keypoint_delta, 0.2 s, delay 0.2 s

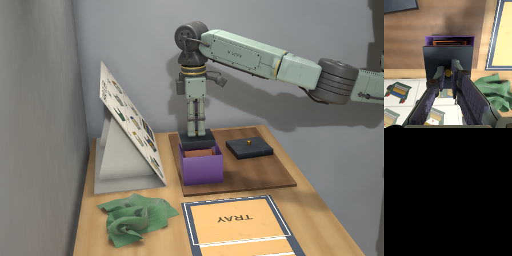R -8 472 1294, 0 100 0, 12 0 -99, 12. Base. Camera 620, -1 34 94, 100 4 0

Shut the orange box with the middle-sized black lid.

R499502496501500496500500505 B500500500
